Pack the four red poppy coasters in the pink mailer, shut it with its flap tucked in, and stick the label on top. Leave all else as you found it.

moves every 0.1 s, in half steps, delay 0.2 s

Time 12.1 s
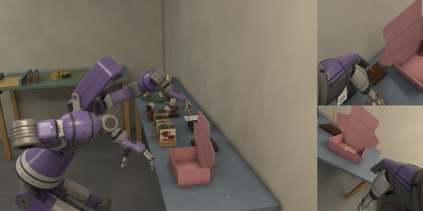C520 R474666532500600500600500500096t515488623i521606624m504606625r487607622e383612497 L524651635500600500400500500096t515512623i521394624m504394625r487393622e467633696

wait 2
Li501500500r500511501
Li502500500m501500500r500542494
Li502500500m502500500r502563467
Lr503551448
Lr503523456
hold
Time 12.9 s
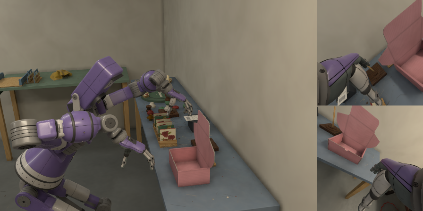C520 R474666532500600500600500500096t515488623i521606624m504606625r487607622e383612497 L524651635500600500400500500096t515512623i523395624m505394625r488437613e467633696

Lr500500492
Lr500500496
R500498500 L500496500
R500490500e500496496 L500490500e504502496
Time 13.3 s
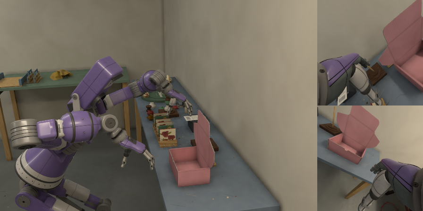C520 R474666532500600500600500500096t515488623i521606624m504606625r487607622e383612497 L524651635500600500400500500096t515512623i523394624m506394625r490460569e467633696

R500480500e502490494 L498480500e505500492
R500472500e501480492 L498472500e503492492
R498466500e501474492 L500466500e501482492
R498456500e500468494 L500458500e501474490
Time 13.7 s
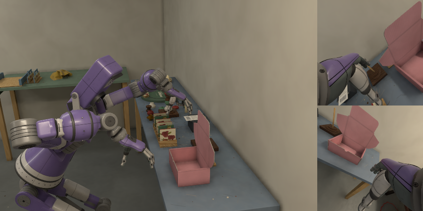C520 R474664532500600500600500500096t515488623i521606624m504606625r487607622e383611496 L524649635500600500400500500096t515512623i523394624m506394625r490460567e467633695

R500450500e500468494 L500450500e501472488
R500452500500500498500e502468494 L500452498500500498500e501470488
R500456500e502466494 L500456498e499468492
R500456500e504464496 L500454500e497464492
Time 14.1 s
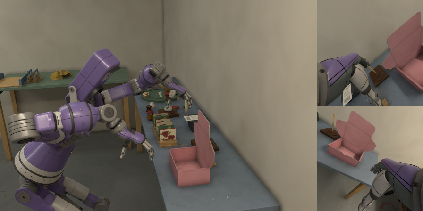C520 R474654532500600500600500500096t515488623i521606624m504606625r487607622e383605495 L524639635500600500400500500096t515512623i523394624m506394625r490460567e468628693

R500458500e504464496 L500458502e497466492
R500454500e504464496 L500456500e497464492
R500454500e504462496 L500454500e497462492
R500456500e502462498 L500454500e497462492
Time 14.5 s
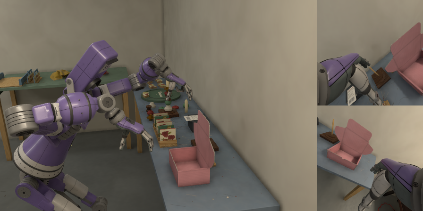C520 R474644532501600500600499500096t515488623i521606624m504606625r487607622e384597494 L524629635501600500400501500096t515512623i523394624m506394625r490460567e467620691

R500460500e502466498 L500460500e498466494
R500460500e502468496 L500460500e498466494
R500460500e502466496 L500460500e496466494
R500458500e502464496 L500458500e496464494
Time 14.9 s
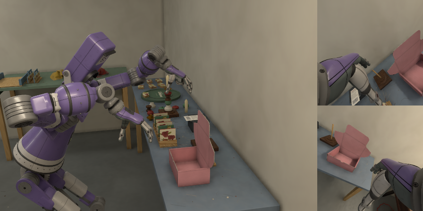C520 R474634532501600500600499500096t515488623i521606624m504606625r487607622e384589493 L524619635501600500400501500096t515512623i523394624m506394625r490460567e467612689

R500460500e502464496 L500460500e496464494
R500458500e502462496 L498456500e494462494
R500456500e500462496 L498456500e494460494
R500460500e500464496 L500460500e494462494
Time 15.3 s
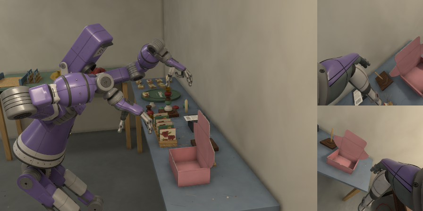C520 R474625532501600500600499500096t515488623i521606624m504606625r487607622e385581492 L523610635501600500400501500096t515512623i523394624m506394625r490460567e466604688

R500462500e500464496 L500460500500500498500e494464494
R500464500500500498500e500464496 L500462498e492464495
R500460500e500462496 L498460498e489460493
R498458500e500460496 L498458500e489460491
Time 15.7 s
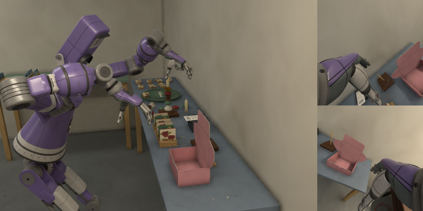C520 R474616532501600500600499500096t515488623i521606624m504606625r487607622e385573492 L523600635501600500400501500096t515512623i523394624m506394625r490460567e464595687

R498458500e500456498 L500458502e487460491
R500460500e500454498 L500460500e485460489
R500464500e502454500 L500464500e483460487
R502466500e500450502 L502466500e481460487
